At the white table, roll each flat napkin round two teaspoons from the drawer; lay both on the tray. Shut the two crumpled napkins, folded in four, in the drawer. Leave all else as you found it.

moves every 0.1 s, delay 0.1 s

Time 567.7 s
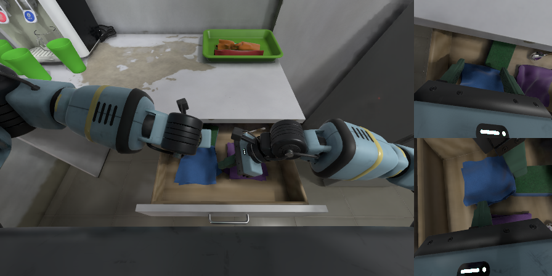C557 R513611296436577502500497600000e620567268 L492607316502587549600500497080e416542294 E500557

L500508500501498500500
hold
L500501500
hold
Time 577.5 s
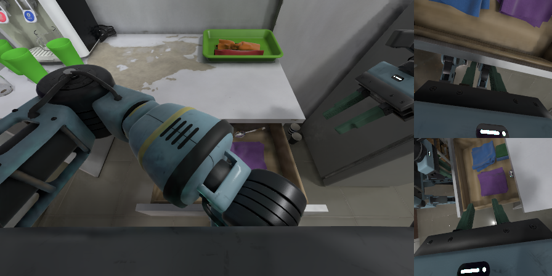C557 R574564303436576488500516599040e643540243 L518599257500600505600500500030e453543296 E500557

R498499500501501510500 L500507501
R498499501501502508500 L500506501501501500500
R499499500501502506500 L499505501
R499500500501501504500
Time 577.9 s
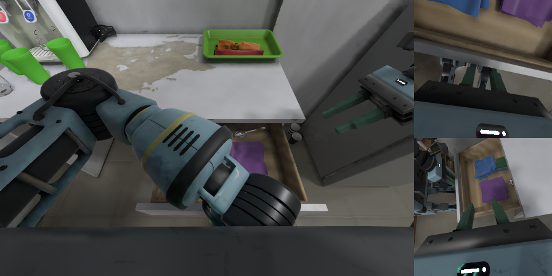C557 R573564303427567491500514599040e645541239 L517602258500600507600500499030e453544296 E500557

L500502500
hold
hold
L500499502501500500500
L500499505
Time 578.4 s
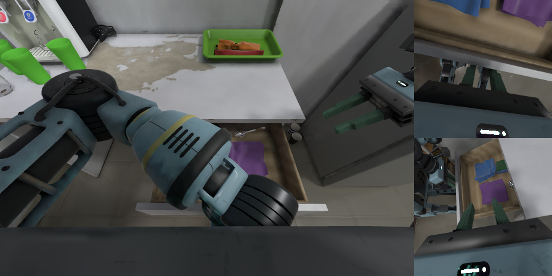C557 R573564303426566491500514599040e645541239 L517602258500600507600500500030e453544296 E500557

L500500510503499499500
L500500514505499499500
L500500517506500500500e498491501
L500500520506500500500e497490501
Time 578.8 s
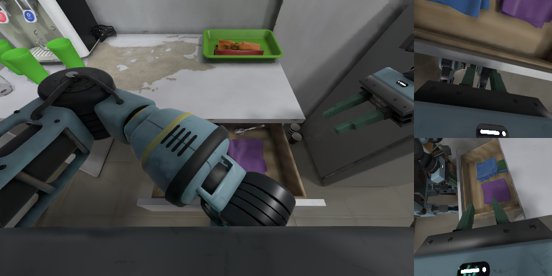C557 R573564303426566491500514599040e645541239 L517602262500599512600500500030e451542296 E500557

L500500521508499500500
L500501521509499500500
L500501520509500500500
L500501519509500500500
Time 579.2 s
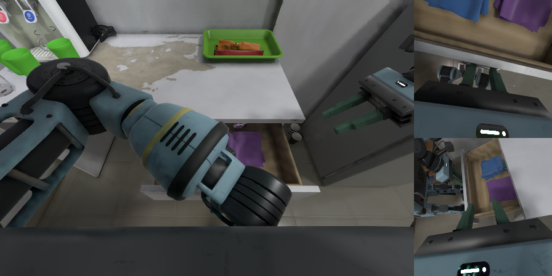C557 R573564303426566491500514599040e645541239 L517603271500597524600500501030e451539297 E500557

L500501518509500500500
L500501518510500500500
L500501518510500500500
L500501518509500500500
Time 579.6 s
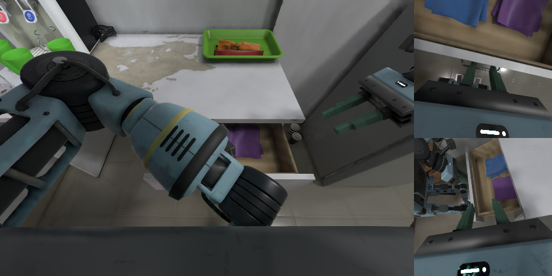C557 R573564303426566491500514599040e645541239 L517603279500593537600500500030e452537296 E500557

L499501518509500500500
L499500518509500500500
L500500518509500500500e504493499
L500500519510500500500
